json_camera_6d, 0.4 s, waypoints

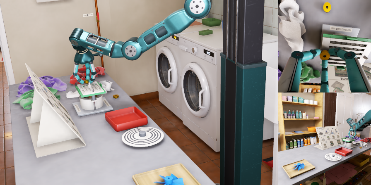R -259 -61 1857, 7 94 34, -8 35 -94, 28, tips 0 -22 151, 19 11 152, -19 11 151. Base. Camera 1514, -7 -94 -35
{"arm": {"position": [-0.259, -0.061, 1.857], "rotation": [0.995, -0.036, -0.095, -0.077, 0.346, -0.935], "gripper": 0.028, "thumb": [0.000, -0.022, 0.151], "index": [0.019, 0.011, 0.152], "middle": [-0.019, 0.011, 0.151]}, "base": [0.000, 0.000, 0.000]}

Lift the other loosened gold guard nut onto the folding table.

{"arm": {"position": [-0.259, -0.063, 1.857], "rotation": [0.859, 0.119, -0.498, -0.507, 0.332, -0.795], "gripper": 0.009, "thumb": [0.000, -0.015, 0.148], "index": [0.007, 0.004, 0.146], "middle": [-0.007, 0.004, 0.146]}, "base": [0.000, 0.000, 0.000]}
